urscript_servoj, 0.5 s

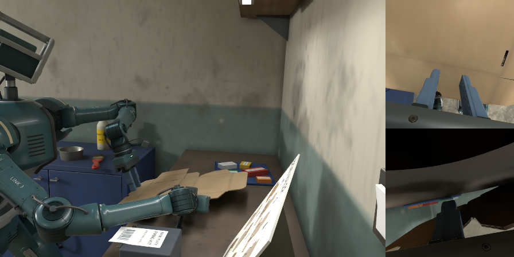R joints 59 25 -50 59 -67 60 -70, 628 -59 925, 21 89 -40, -97 22 -1, 0. L joints 95 35 -98 124 -109 80 -100, 407 77 927, 34 -7 -94, -20 -98 0, 32. Torso joints 358. Base. Camera 618 -1067 1352, -1 98 -18, 100 1 3
servoj([1.0247, 0.4320, -0.8783, 1.0254, -1.1766, 1.0474, -1.2242]) # right
rq_move(255) # right
servoj([1.6563, 0.6084, -1.7021, 2.1696, -1.9053, 1.3944, -1.7423]) # left
rq_move(181) # left
set_torso([0.358])
set_base([0.000, 0.000, 0.0000])

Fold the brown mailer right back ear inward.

servoj([1.0210, 0.4194, -0.8837, 1.0101, -1.1742, 1.0507, -1.2294]) # right
servoj([1.6374, 0.5020, -1.7643, 2.0758, -2.3202, 1.3031, -1.6118]) # left
rq_move(111) # left
set_base([0.000, 0.000, -0.0003])
